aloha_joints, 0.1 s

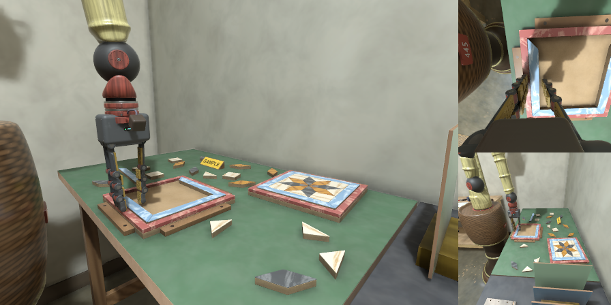R joints 13 5 49 118 -1 8 -105, 349 -71 860, 0 0 -100, 100 7 0, 34. Torso joints 288. Camera 206 -588 1059, 62 76 -20, 77 -63 0
[0.219, 0.079, 0.855, 2.065, -0.021, 0.135, -1.840, 0.25, 0.288]

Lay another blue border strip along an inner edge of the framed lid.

[0.220, 0.071, 0.850, 2.071, -0.021, 0.143, -1.841, 0.26, 0.288]
